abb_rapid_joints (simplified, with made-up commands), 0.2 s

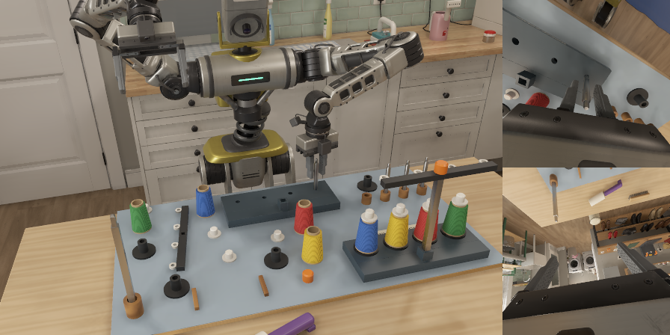R joints -16 137 44 91 112 -65 35, 516 -278 1358, 72 0 -70, 0 100 0, 110. L joints 114 40 -119 129 -84 69 -82, 326 135 979, 0 0 -100, -27 96 0, 30. Torso joints 450. Base. Camera 1401 -265 1652, -85 17 -50, 22 98 -4
T_ROB_R: MoveAbsJ [-16.1,137.2,44.1,90.9,111.8,-65.4,34.8], v10, fine, tool0;
T_ROB_R: g_MoveTo 110.0;
T_ROB_L: MoveAbsJ [113.6,40.2,-118.9,128.9,-84.0,68.7,-81.5], v10, fine, tool0;
T_ROB_L: g_MoveTo 29.6;
Set_torso [449.5];
Set_base [0.0,0.0,0.0];

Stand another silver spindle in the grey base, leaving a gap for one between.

T_ROB_L: MoveAbsJ [113.6,40.2,-118.9,128.9,-83.9,68.7,-81.5], v10, fine, tool0;
Set_base [0.0,0.1,0.0];
